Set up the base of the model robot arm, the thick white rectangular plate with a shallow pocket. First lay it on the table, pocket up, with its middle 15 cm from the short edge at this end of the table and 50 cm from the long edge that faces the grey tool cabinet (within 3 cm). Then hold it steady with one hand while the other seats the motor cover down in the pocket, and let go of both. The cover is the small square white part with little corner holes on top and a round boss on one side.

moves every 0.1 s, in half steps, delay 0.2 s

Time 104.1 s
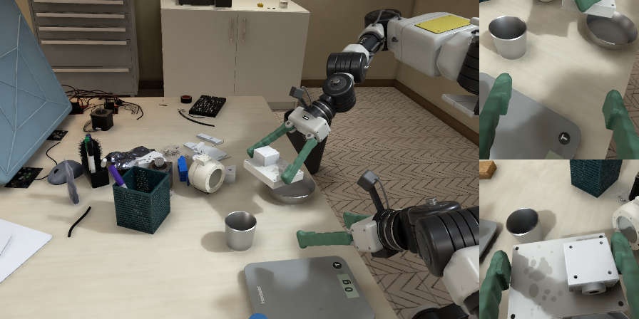C530 R519626461432559455445501584120e606565561 L548634412456559568584501554111e588608287

R485494609501534502500
R483504605502534499500
R482512604502536499500e535508506
R481520598500538500500e523510504
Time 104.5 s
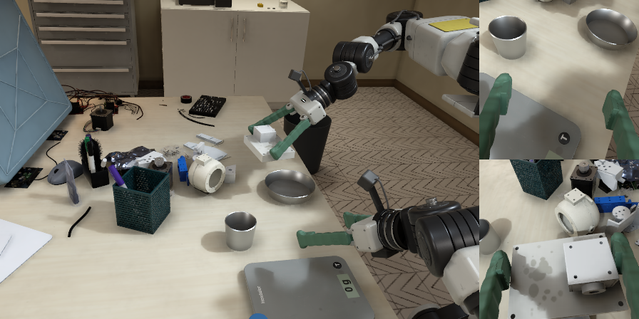C530 R517624485424558472466500594120e623565565 L548634412456559568584501554111e588608287

R482526590500538500500
R481536586502538499500
R485544579503538501500
R487556571501536502500
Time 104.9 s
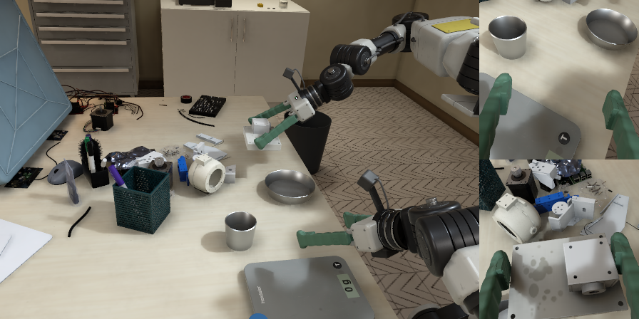C530 R513629507419559494494501600120e628566566 L548634412456559568584501554111e588608287

R491564562500534500500
R494566556500530500500
R497562548500526500500
R498550538500518500500
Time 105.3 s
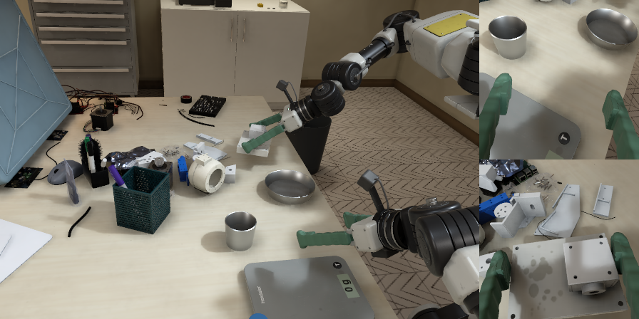C530 R510642522421558516520501598120e623566565 L548634412456559568584501554111e588608287

R498538526502512499500
R500524512
R499514503500502500514
R500508500
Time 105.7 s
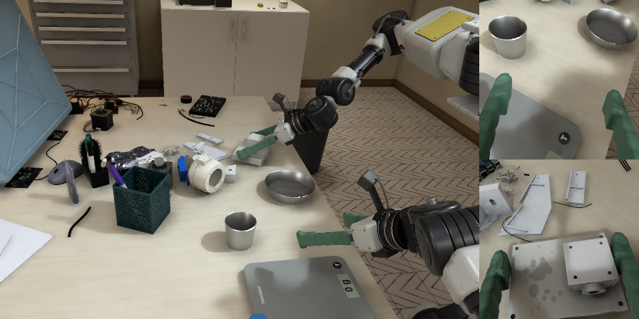C530 R510652530423558526533500595120e616567564 L548634412456559568584501554111e588608287

hold
R500494500
R503476498
R513452495
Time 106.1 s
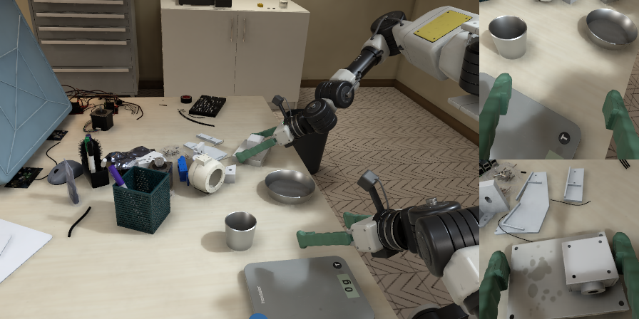C530 R509653530424559527533500594124e615568563 L548634412456559568584501554111e588608287

R523432492
R533424489
R536426487
R532442491
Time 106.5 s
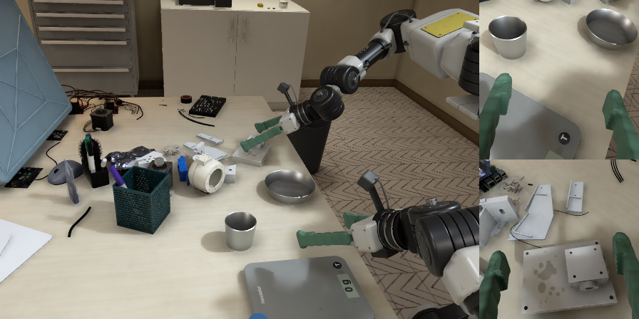C530 R513641528423558526533500594124e621566565 L548634412456559568584501554111e588608287

R522462495
R511480499
hold
hold
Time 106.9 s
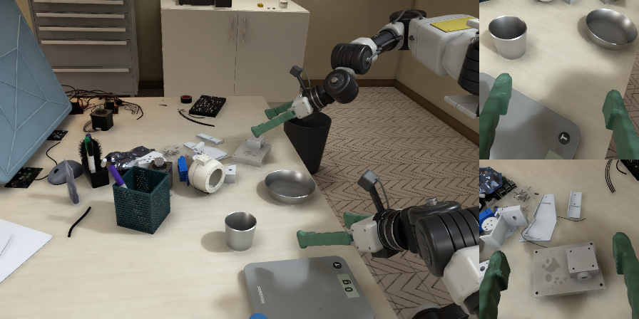C530 R519630526423558526532500595124e626564565 L548634412456559568584501554111e588608287

R500502500
hold
hold
hold
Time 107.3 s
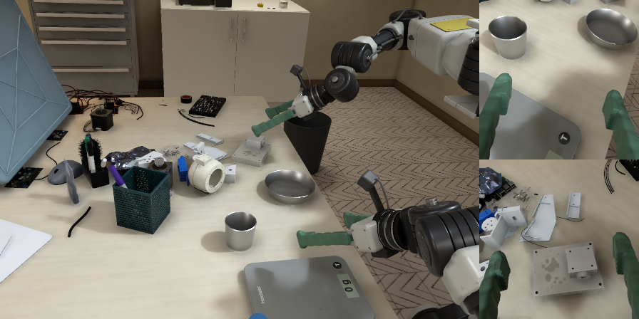C530 R519629526423558527533500594124e625564565 L548634412456559568584501554111e588608287

hold
hold
hold
hold
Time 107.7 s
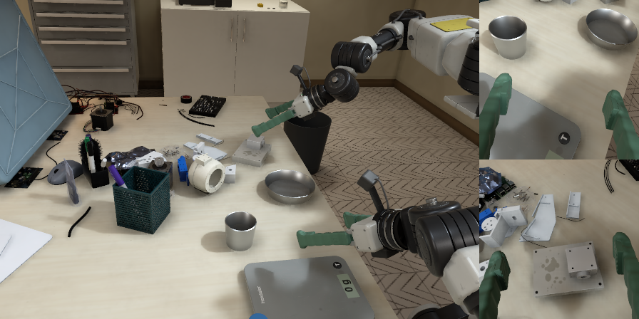C530 R520630526423558527533500594124e625564565 L548634412456559568584501554111e588608287

hold
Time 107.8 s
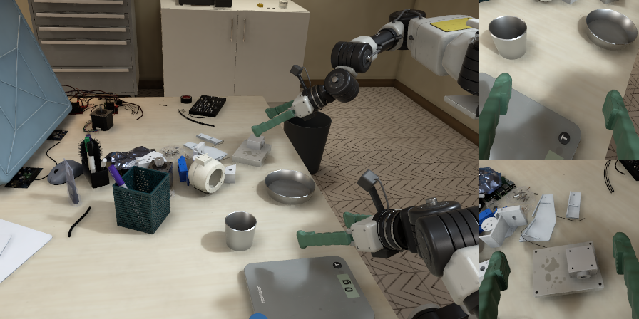C530 R520630526423558527533500594124e625564565 L548634412456559568584501554111e588608287

hold
hold
hold
hold
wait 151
done
